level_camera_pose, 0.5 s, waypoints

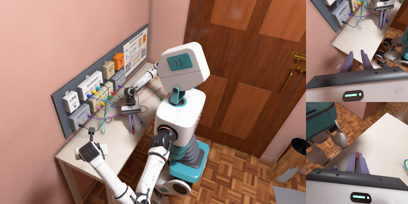R -68 1096 955, 13 76 -63, -98 0 -20, 12. L -233 883 619, -15 81 57, 97 0 25, 31. Base. Camera 1117, 4 66 75, 100 -6 0
R483774489513576437402500480012 L442721405485581557597500525031 B500500500

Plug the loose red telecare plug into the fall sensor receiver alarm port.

R483768489513576437402500481000
